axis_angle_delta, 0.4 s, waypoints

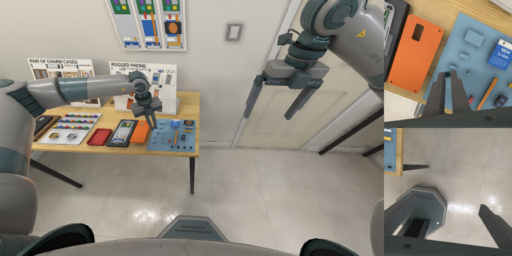R 466 -235 1088, 0 0 -100, 0 -100 0, 128. L 584 234 866, 0 0 -100, 54 -84 0, 12. Base. Camera 134 4 1381, 66 3 -75, 5 -100 0

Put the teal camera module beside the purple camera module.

right position: 0.0 0.0 0.0
left position: 3.1 15.0 0.6; rotation: 0.01 -0.01 -1.00 23.2; gripper: 1.0
base: 0.0 0.0 0.0
